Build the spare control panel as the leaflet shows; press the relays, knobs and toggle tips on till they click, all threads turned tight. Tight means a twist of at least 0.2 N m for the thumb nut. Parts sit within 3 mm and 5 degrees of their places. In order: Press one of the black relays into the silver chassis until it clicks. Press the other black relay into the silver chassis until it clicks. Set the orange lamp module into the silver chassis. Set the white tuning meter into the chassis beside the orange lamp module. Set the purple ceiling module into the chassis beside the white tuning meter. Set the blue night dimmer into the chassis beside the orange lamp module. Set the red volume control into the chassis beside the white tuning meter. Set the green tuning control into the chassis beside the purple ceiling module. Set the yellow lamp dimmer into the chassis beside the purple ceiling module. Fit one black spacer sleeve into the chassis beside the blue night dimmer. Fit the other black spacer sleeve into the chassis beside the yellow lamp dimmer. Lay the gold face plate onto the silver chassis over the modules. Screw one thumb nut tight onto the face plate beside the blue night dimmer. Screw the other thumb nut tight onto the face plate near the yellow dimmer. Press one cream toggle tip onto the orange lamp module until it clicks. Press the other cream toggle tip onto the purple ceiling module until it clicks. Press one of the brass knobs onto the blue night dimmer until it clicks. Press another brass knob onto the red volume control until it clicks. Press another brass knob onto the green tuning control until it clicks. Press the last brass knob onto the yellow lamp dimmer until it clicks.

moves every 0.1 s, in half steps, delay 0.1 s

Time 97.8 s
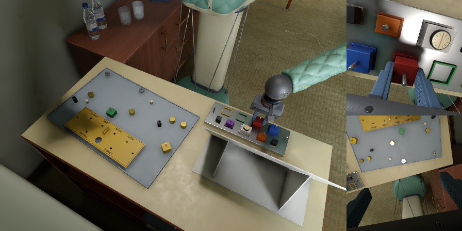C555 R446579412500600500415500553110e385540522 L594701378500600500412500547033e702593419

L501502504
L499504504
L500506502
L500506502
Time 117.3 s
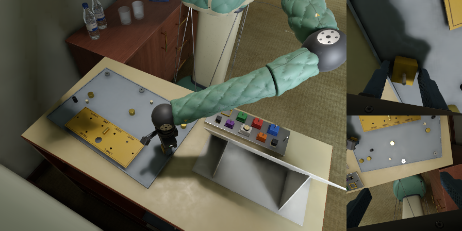C555 R446579412500600500415500553110e385539522 L496707350500600500462500592046e610601376

hold
hold
L501498504500500500460
L502498502500500500460
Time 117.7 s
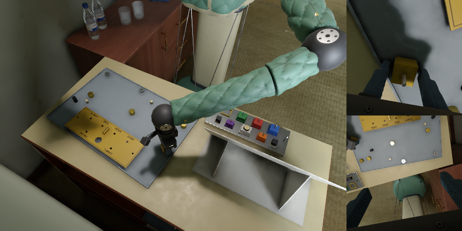C555 R446579412500600500415500553110e385540522 L495707350500600500462500592046e610601376

L502498502500500500460
L500498502500500500490
L500498502500500500490
L500498502500500500490
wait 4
L502488502
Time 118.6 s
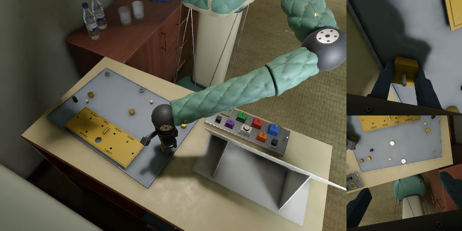C555 R446579412500600500415500553110e385540522 L495707350500600500462500592033e609601376

L502476502
L500454502
L499438504
L503434505
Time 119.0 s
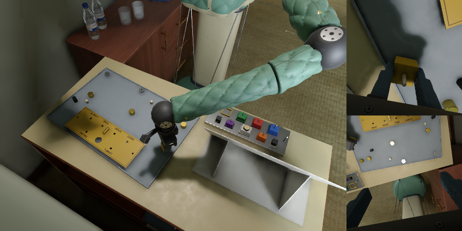C555 R446579412500600500415500553110e385540522 L495699350500600500462500592033e612597376

L507440507e500480500
Re502510486 L514450514e502480498
L521456519500496500500
L534472527500492498500
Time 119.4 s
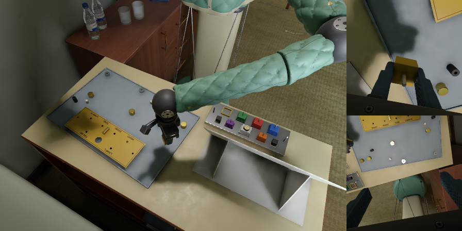C555 R446579412500600500415500553110e385540522 L498690352500600500461500592033e617592376

L541468535500490500500
L554480545500486500500
Re502510486 L561488550500482500500e547496507
L572492557500476500500e553494510
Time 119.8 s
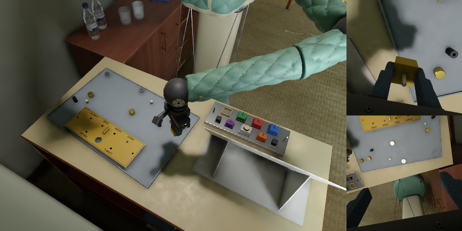C555 R446579412500600500415500553110e385540522 L509685360500600500452500588033e629589378

L579494565500472500500
L587498568502470498500
L589498570502468498500
L591498568500468500500e573502525
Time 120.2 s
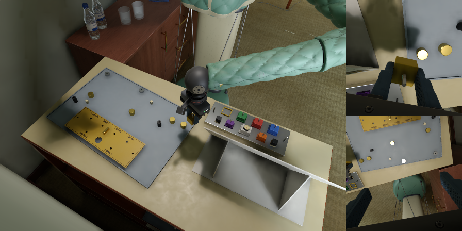C555 R446579412500600500415500553110e385540522 L526685373500600500434500575033e647589383

L591498566500470500500
L590496562502470500500
L592498558502470498500
L584498549500474498500
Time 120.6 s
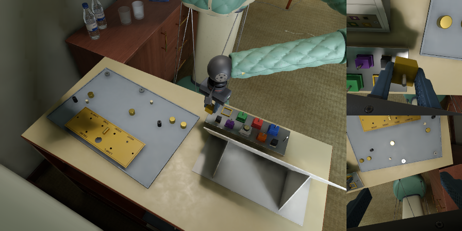C555 R446579412500600500415500553110e385540522 L544685385499600500421500561033e661589389

L575502542500478498500e560502533
L560510531500486500500
L551518526500490500500
L535526520500494500500
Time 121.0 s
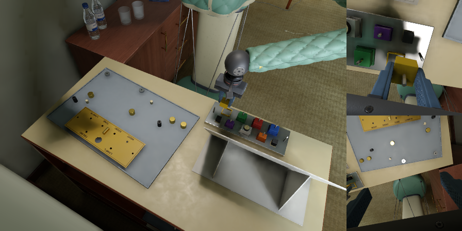C555 R446579412500600500415500553110e385541522 L559687392500600500413500549033e677590398

L526536516500496500500
L515546510
L507550505
L502540502
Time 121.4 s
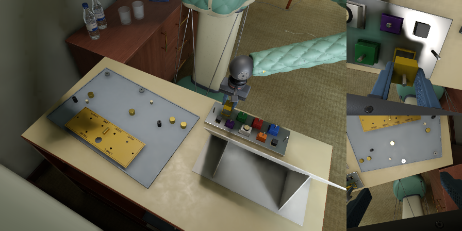C555 R446579412500600500415500553110e385541522 L564697395500600500412500547033e681594400

L499526504
L499510504
hold
L500496502
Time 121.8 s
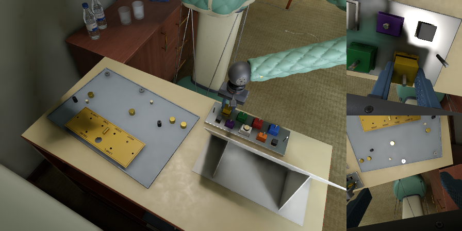C555 R446579412500600500415500553110e385540522 L564701395500600500412500547033e680596400

hold
hold
L498498502
L498500502e481498489
L500502502
